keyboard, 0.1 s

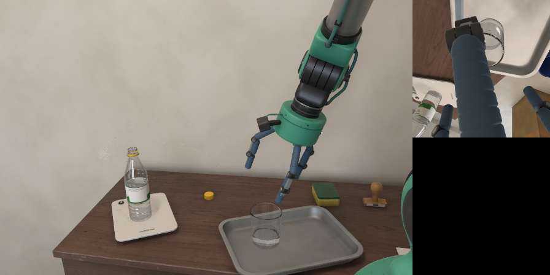R 142 432 813, -29 94 18, 82 34 -46, 128. Camera 614, -2 36 93, 100 5 0

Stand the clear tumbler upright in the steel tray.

> r2
